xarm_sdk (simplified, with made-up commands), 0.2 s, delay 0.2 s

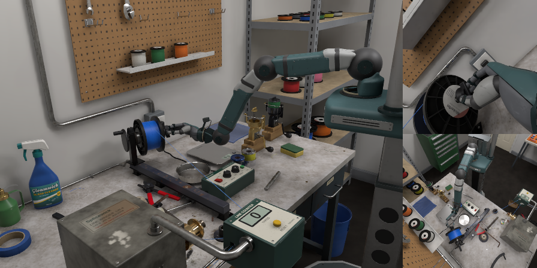R 800 172 975, 68 74 0, 74 -68 -1, 20, tips 16 27 124, 21 62 125, 4 62 125. Base. Camera -92 1358 1546, 48 -79 -37, -86 -51 -3
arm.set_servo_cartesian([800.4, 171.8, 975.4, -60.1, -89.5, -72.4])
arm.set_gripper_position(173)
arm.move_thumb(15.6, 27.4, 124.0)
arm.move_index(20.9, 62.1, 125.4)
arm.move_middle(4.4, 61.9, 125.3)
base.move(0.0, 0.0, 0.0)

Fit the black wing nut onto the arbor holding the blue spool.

arm.set_servo_cartesian([803.3, 175.3, 974.7, -231.2, -88.0, 98.7])
arm.set_gripper_position(41)
arm.move_thumb(18.3, 48.1, 117.2)
arm.move_index(20.8, 48.9, 121.2)
arm.move_middle(4.8, 54.5, 122.2)
base.move(-0.1, 0.0, 0.0)
